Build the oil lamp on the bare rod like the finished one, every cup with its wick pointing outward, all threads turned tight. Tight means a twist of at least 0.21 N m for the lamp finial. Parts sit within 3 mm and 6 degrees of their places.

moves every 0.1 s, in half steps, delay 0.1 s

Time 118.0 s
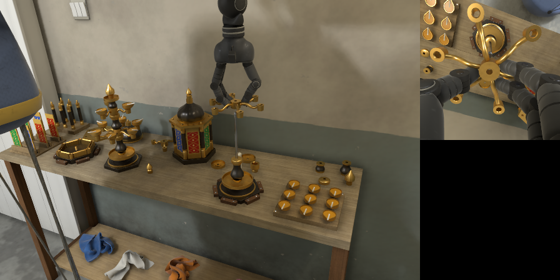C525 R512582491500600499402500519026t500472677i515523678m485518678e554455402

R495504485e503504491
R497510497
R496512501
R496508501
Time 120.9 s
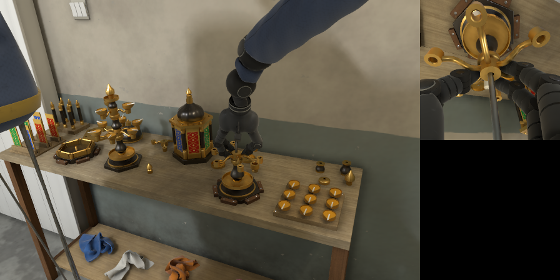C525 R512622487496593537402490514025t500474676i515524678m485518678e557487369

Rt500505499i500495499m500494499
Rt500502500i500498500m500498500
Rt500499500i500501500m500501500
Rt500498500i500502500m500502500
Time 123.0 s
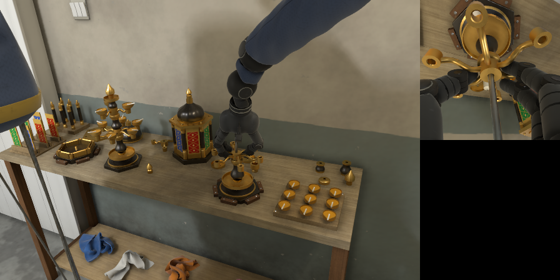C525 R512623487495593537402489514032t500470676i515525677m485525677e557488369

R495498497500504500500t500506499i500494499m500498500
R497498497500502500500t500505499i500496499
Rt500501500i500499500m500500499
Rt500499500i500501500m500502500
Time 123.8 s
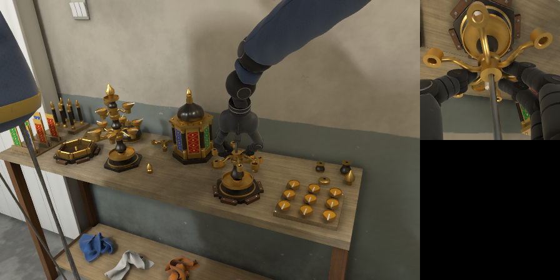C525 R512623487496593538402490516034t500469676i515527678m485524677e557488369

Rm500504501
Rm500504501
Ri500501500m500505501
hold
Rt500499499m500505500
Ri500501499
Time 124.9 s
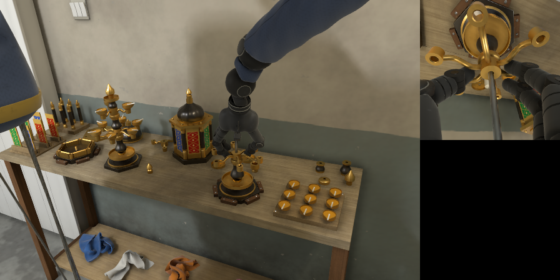C525 R512621487496593538402490516041t500466675i515530677m485531678e557486368

R510428535496506499500t500501500i500499500m500498500
R525428557491510499500t500504499i500496499m500495499
R551448563487514498500t500501500i500499500m500499500e501456571
R579472554487514498500t500503500i500497500m500498500e499464559
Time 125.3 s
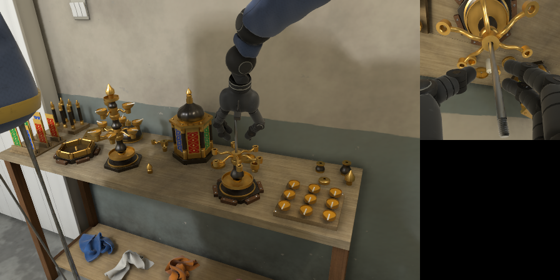C525 R514607493498593536402490519037t500469676i515529678m485529678e558479373

R595494538489514499500t500499501i500502501m500502501
R603508522489512499500
R605518511489512498500i500502500
R604522509491512497500
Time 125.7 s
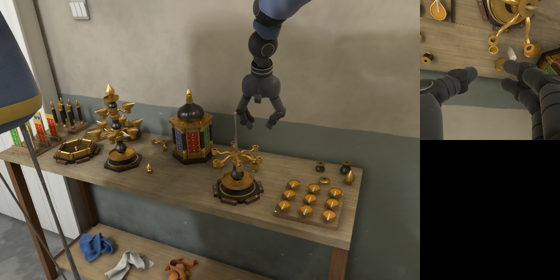C525 R534606501501596527405492530036t500470676i515529678m485529678e557474383

R599526507491510499500e496510527
R599528507491510499500e495508535
R603530505491510499500e494512538
R602532502493510498500e494522540
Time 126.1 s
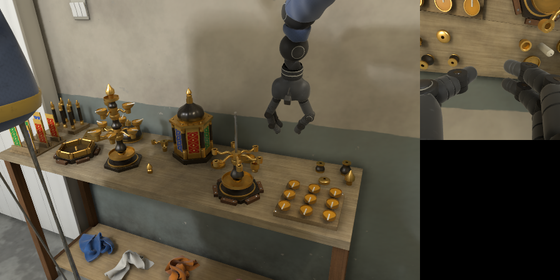C525 R556612503502598520407495537038t500469676i515529678m485529678e557475389

R604530501493512498500e492520545
R599532500491512499500e488528553
R599534500491510499500e486532564
R597540499491510497500
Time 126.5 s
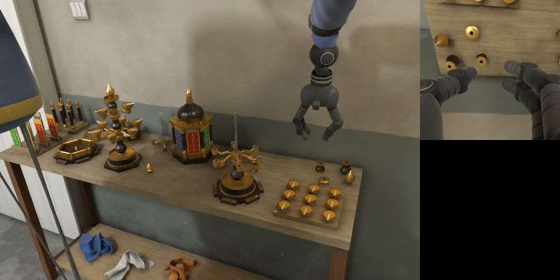C525 R579619503503599514411496545038t500469677i515529678m485530678e555479397

R595546500491512497500
R584552499491510499500
R563552500495506497500
R540546499
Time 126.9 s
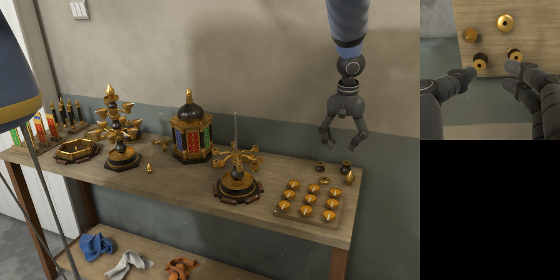C525 R599630503503600507414499551038t500469677i515529678m485530678e551488412

R516528499
hold
hold
hold
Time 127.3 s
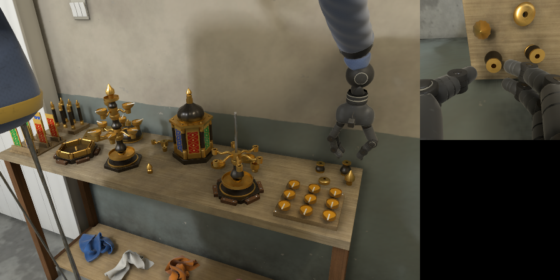C525 R605636503504600506415500552038t500469677i515529678m485530678e548494418

hold
hold
R496518501
R494536502498502501500
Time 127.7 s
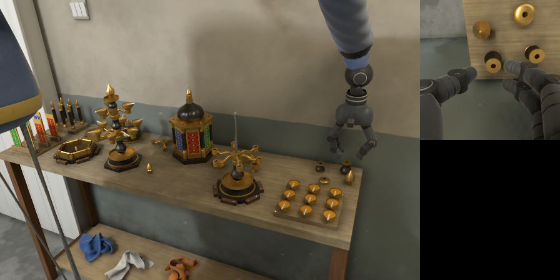C525 R605636503504600506415500552038t500469677i515529678m485530678e548494418

R492542501
R494532502500500500500
R496528499
R497518499
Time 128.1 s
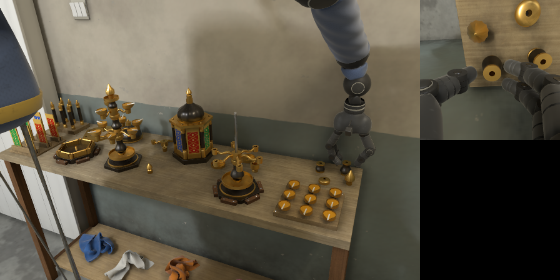C525 R604645503503600505415500553038t500469677i515529678m485530678e545500422

R497508499
hold
hold
R496496499t500504500i500496500m500495500
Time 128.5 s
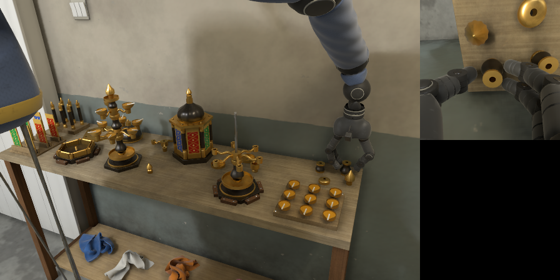C525 R605648503503600506415500553038t500469677i515529678m485530678e544503423

Rt500505500i500495500m500494500
Rt500505500m500494500
Rt500505500i500495500m500494500
Rt500505500i500495500m500494500
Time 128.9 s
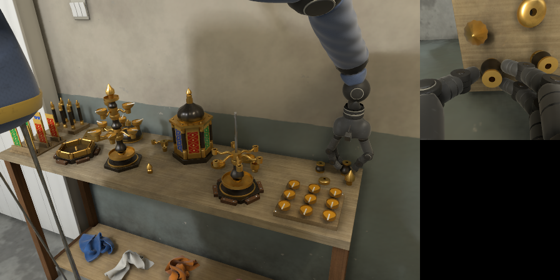C525 R604648503503600506415500553027t500474676i515525678m485524678e544503423

Rt500505500i500495500m500494500
Rt500505500i500495500m500494499
Rt500505500i500495500m500494499
Rt500505500i500495500m500499500
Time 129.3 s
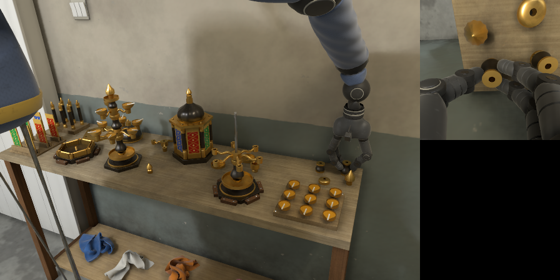C525 R604648503503600506415500553015t500480677i515519678m485517678e544503423

Rt500502499i500499499m500498499
Rt500505497i500496498m500496498
Rt500508496i500494497m500493497
hold
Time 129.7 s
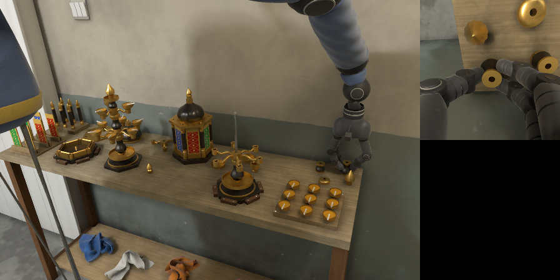C525 R605648503503600506415500553014t500481676i515518678m485516678e544503423

Ri500494498
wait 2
Rt500508498m500493498
Ri500493498
R495496497t500508497
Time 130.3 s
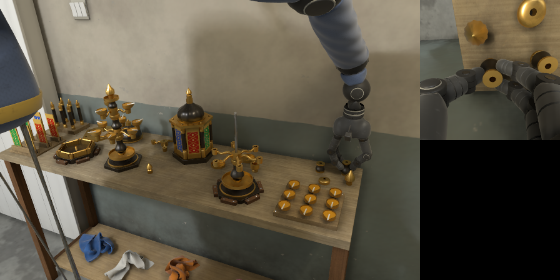C525 R605648503503600506415500553013t500482676i515518678m485516678e544503423

hold
hold
hold
R496478499
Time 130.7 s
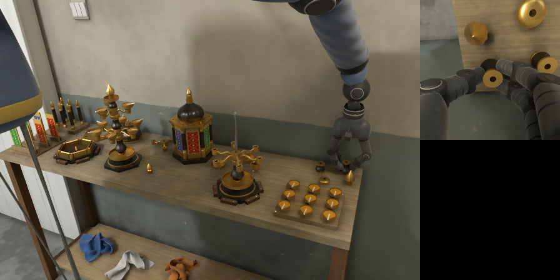C525 R604648503503600506415500553012t500482676i515518678m485516678e544503423

R493456498
R484432495e518456477
R465418491e524442465
R444414489e525444456
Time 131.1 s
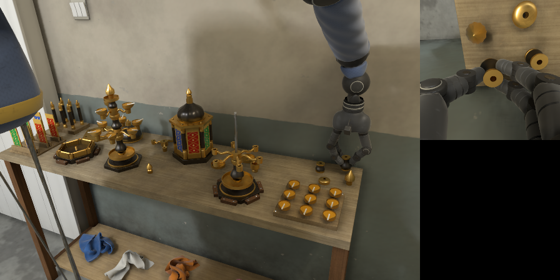C525 R603641503504600506415500553012t500482676i515518678m485516678e547496418

R427418491e521444457
R418426494
R413426498
R408430497
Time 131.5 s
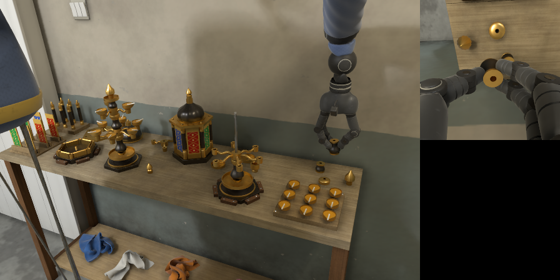C525 R589624501504600506415501553012t500482676i515518678m485516678e553482406

R406434498
R408434497
R406436498
R406436498e503470491
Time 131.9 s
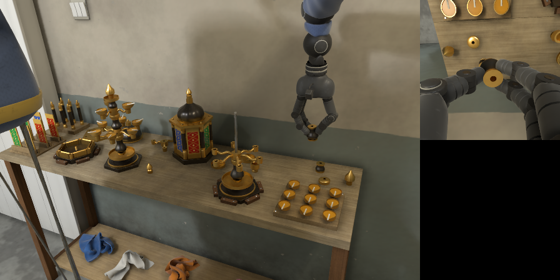C525 R571610501505600506415501553012t500482676i515518678m485516678e555474398

R404438498e503470495
R405436500e501470497
R407436500e500474500
R405438500e498474507
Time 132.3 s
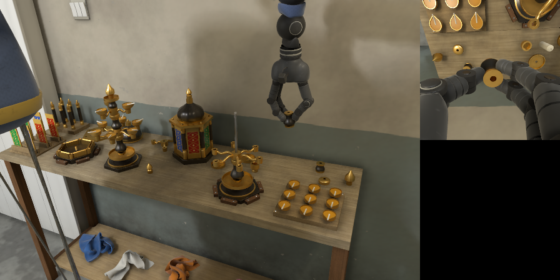C525 R552597500504600506415501553012t500482676i515518678m485516678e556467395

R404440498
R405436500
R407438500
R422448499
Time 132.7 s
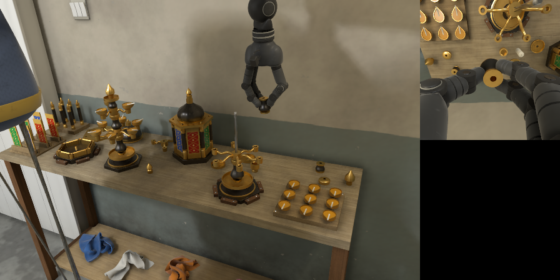C525 R532585500504600506415501553012t500482676i515518678m485516678e555461397

R439460501
R466478501e497490509
R487490500e499496503
Re501500496
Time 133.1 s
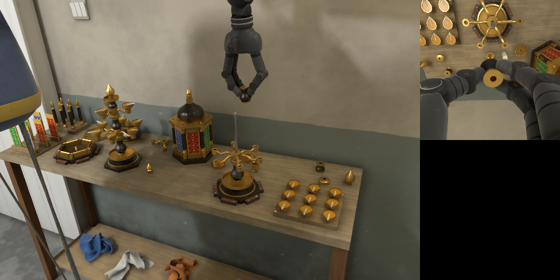C525 R520577500504600506415501553012t500482676i515518678m485516678e554457400

hold
R496496499
hold
hold
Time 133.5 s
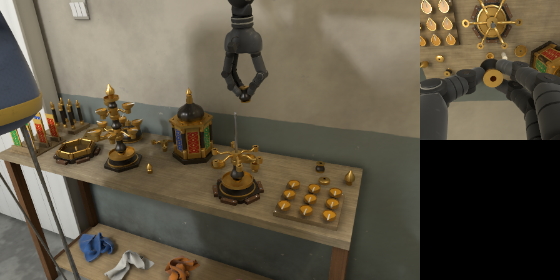C525 R520577499504600505415500553012t500482676i515518678m485516678e554457399

hold
R496498501
hold
R496496501
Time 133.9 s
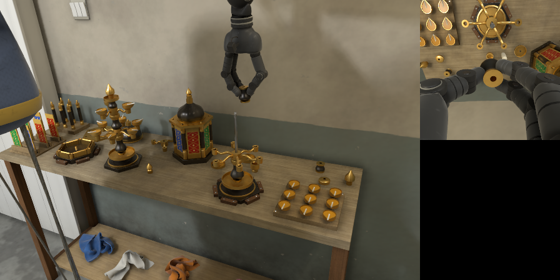C525 R520577500504600505415500553012t500482676i515518678m485516678e554457400

hold
hold
R491496492501500502500
R487498481501500504500t500507498i500492497
R483498468502500506500
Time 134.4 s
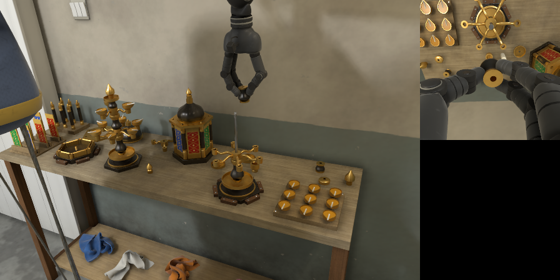C525 R519577499503600506415499553012t500482676i515518678m485516678e554457399

R477498457501500508500
R473498452499500509500
R473500452499500509500e507508458
R476500461500500506500e507504458
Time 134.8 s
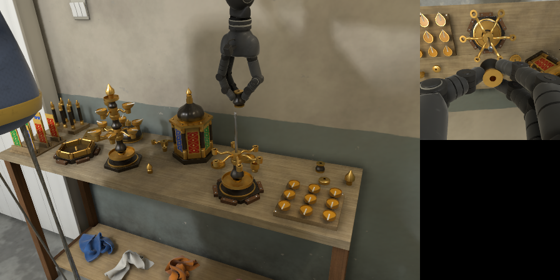C525 R515577490497600506415494553012t500482676i515517678m485516678e556459391

R483500474500500506500
R489506487
R495506497
R496512501
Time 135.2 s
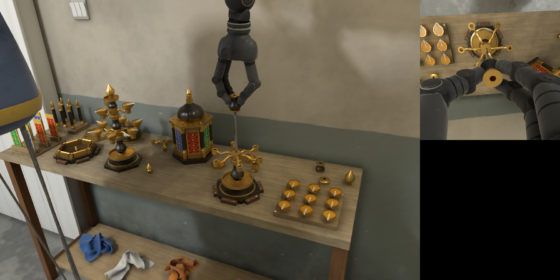C525 R512578485494600506415491553012t500482676i515517678m485516678e557460385

R498510501
R497506499
hold
hold
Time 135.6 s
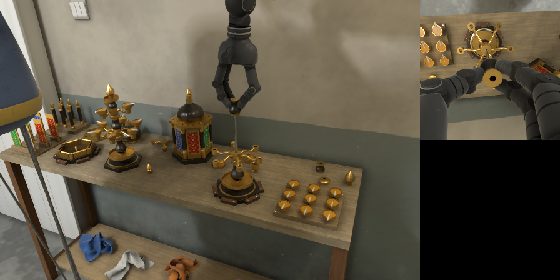C525 R512581485493600506415491553012t500482676i515517678m485516678e557461385

hold
hold
hold
R498494501
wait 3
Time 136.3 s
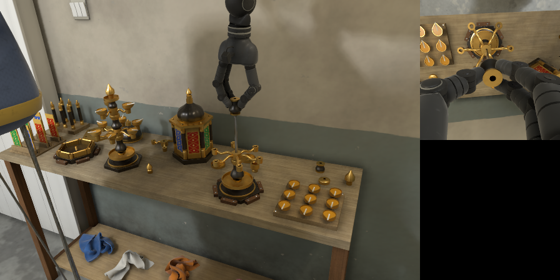C525 R512581485494600506415491553012t500482676i515517678m485516678e557461385

R497522499
R497548499
R497566499e501538508
R497568499e502538506
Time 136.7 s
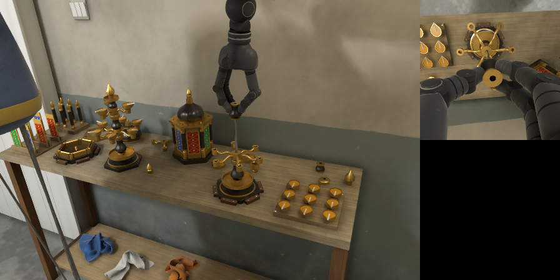C525 R512586485494600506415492553012t500482676i515517678m485516678e557465386

R497572499e498542507
R496572499e499542509
R496566499
R497556499t500509497i500494498
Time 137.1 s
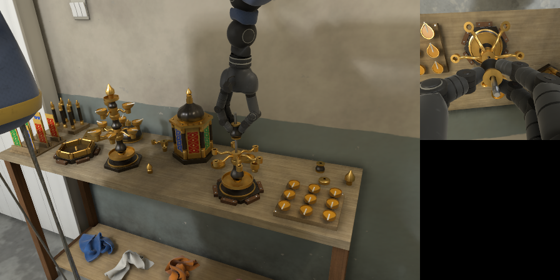C525 R512602485493600506415491553012t500482676i515517678m485516678e557473389

R497542499
R497526499
R497510499
hold
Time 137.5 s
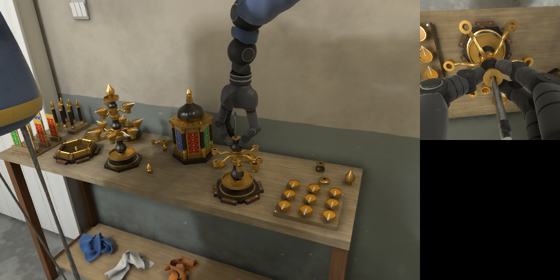C525 R512611485493600506415491553012t500482676i515517678m485516678e556479391

hold
R497498499t500507497i500494498
Rt500496502i500505502m500504502
Rt500472508i500529507m500526506
Rt500446506i500557504m500558504
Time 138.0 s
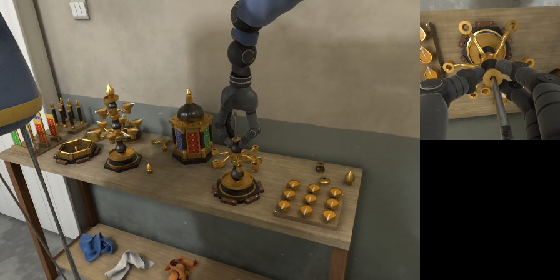C525 R512612485493600506415491553013t500482677i515518678m485517678e556479390

Rt500440500i500555501m500557501
Rt500456494i500536496m500538497
Rt500476493i500524494m500525494
Ri500514495m500515495
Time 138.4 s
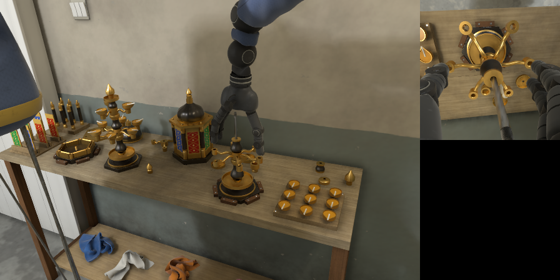C525 R512612485493600506415491553134t500419681i515576683m485576683e556479390

Rt500495498
R498494501t500502499i500499499m500499499
R501474502t500511499i500489499m500489499
R506456506i500489500
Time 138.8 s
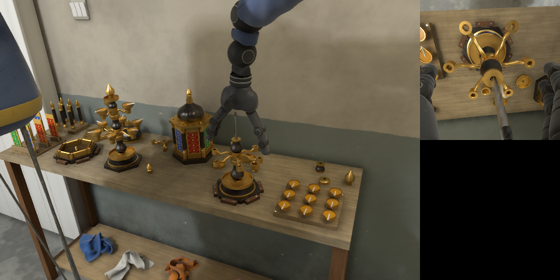C525 R512612485493600506415491553152t500410677i515589678m485589679e556479390

R528458514499502498500t500510499i500490499m500490499
R549476521499506496500t500508500i500489500m500489500
R563492525497508497500t500507500i500489500m500488500e499494509
R568506521497508499500t500506500i500488500m500488500e499500509
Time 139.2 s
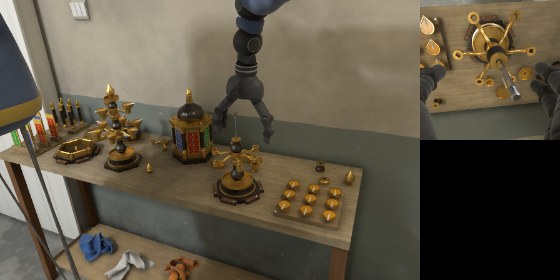C525 R519605488495600506416492554127t500424677i515574678m485574678e557475390

R568516515497508499500t500506500i500488500m500488500e499504509
R566522509499508496500t500507500i500488500m500488500e499512504
R565524505499508496500t500508500i500488500m500488500e499510503
R565528504499508496500t500509500i500488500m500488500
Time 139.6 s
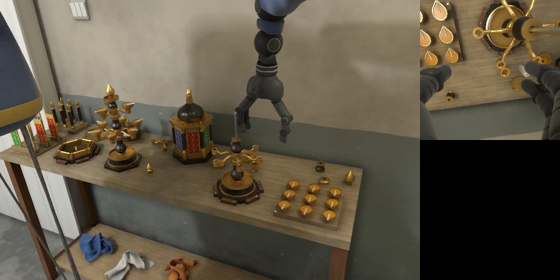C525 R534609492496600504420494559104t500432677i515559678m485558678e556475391

R565526505499506496500t500509500i500488495m500488495
R564532502499506498500t500509500i500488489m500488489
R562532502499506498500t500509500i500487483m500487483
R561534500499506496500t500509499i500496492m500496492
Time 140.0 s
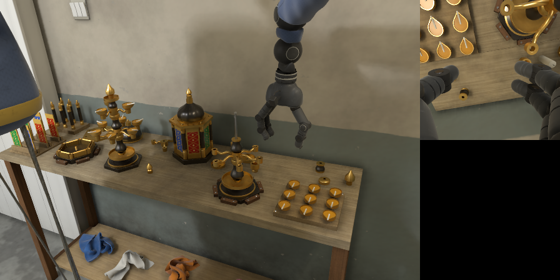C525 R548615492497600503423495563077t500443677i515542673m485542673e556478393

R561534500499506496500t500511492i500497493m500497493
R561536499499506496500t500512488i500498497m500498497
R557538500499508496500t500513484
R557540500499508496500t500508496i500498499m500498499e492528528
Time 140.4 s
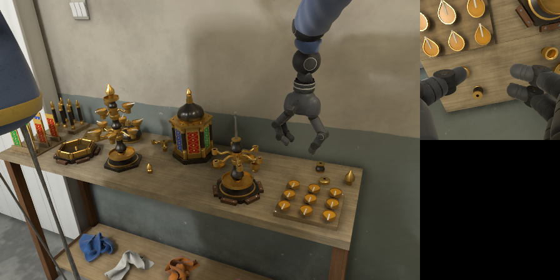C525 R562624492498600502425497567055t500457670i515535661m485535661e555483396

R555544500499506498500t500499501i500499500m500499500e491530528
R554546497499506498500t500500498e490532527
R552548497499508496500t500500498i500499499m500499499
R544550498499506496500t500503498i500497499m500497499
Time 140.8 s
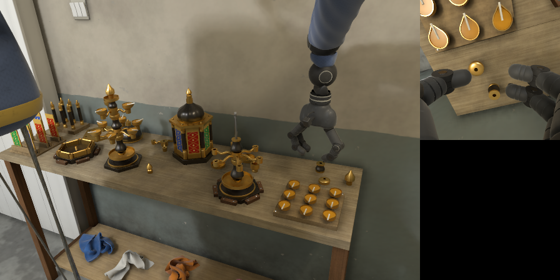C525 R574634492498600501429498570048t500463664i515533660m485533660e554489401

R533552497499504496500t500501498i500500499m500501500
R523546499t500501497i500501500
R508528497
R501506497
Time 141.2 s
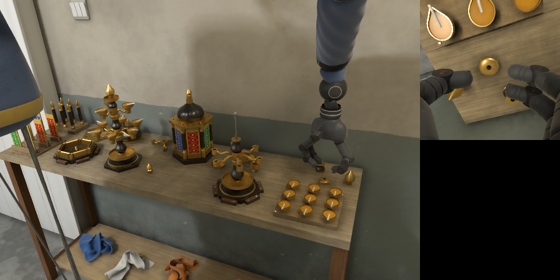C525 R582645492500600500431500573045t500465660i515532660m485533660e551496406

hold
hold
R496518499
R497540499
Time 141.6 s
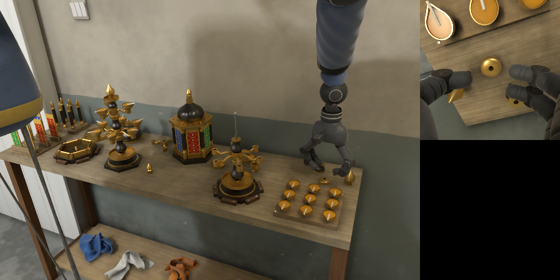C525 R583646492500600500431500573045t500465659i515533660m485534660e551497406

R496548499
R498538501e485530524
R497530497
R497520499502500499500
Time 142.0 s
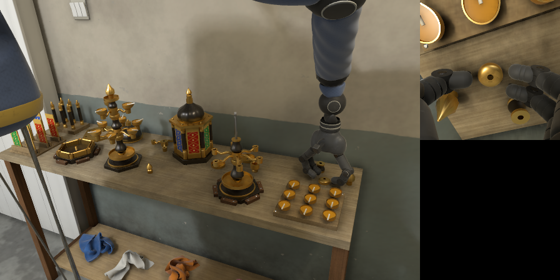C525 R583656492500600500431500573046t500465659i515533660m485534660e549503410

R496510499
Ri500501501
Rt500503500i500496501m500496501
hold
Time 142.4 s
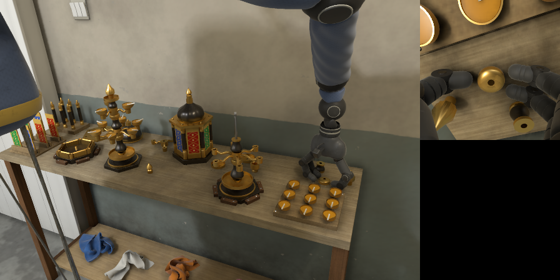C525 R583658492500600501431500573045t500465658i515533659m485533659e548505410

Rt500505500i500496501m500496501
Rt500505501i500496501m500496501
Ri500496501m500496501
Rt500503500i500496500m500496500
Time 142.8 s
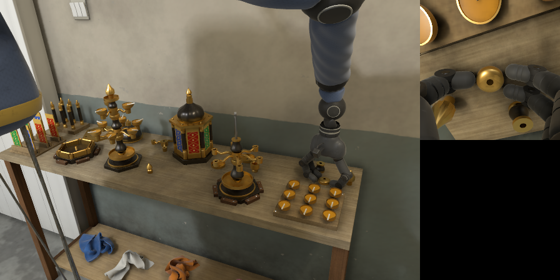C525 R583658492500600501431499573037t500470658i515529659m485529660e548505410

Rt500503500i500495500m500495500
Rt500503500m500495500
Rt500498501i500501501
Rt500499500i500500501m500501500
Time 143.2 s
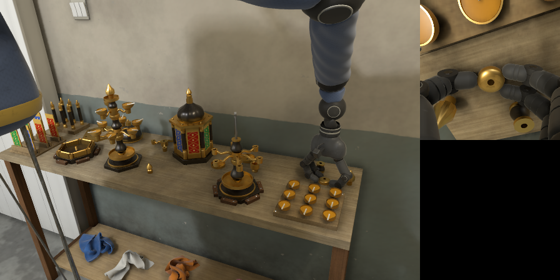C525 R583658492500600500432500573029t500472658i515524659m485524660e548505410

Rt500502499i500499500m500499500
Rt500504498i500498499m500499499
Ri500497499m500498499
Rt500505499i500496500m500497500
Rm500497500
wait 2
R497500499
R497498499
R497494499
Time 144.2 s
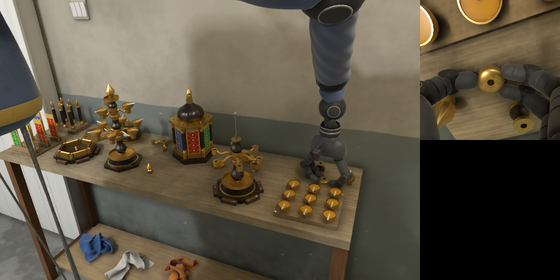C525 R583658492500600501432499573028t500473658i515524659m485524659e548505410

R497488499
R496472499i500495499m500496499
R492452501
R479430501
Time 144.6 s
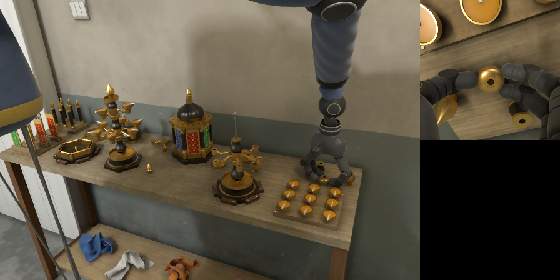C525 R583655492500600500431500573028t500473658i515524660m485523660e549503409

R463414502500502500500
R444408504500504500500e516448478
R432408506
R424410507499504503500
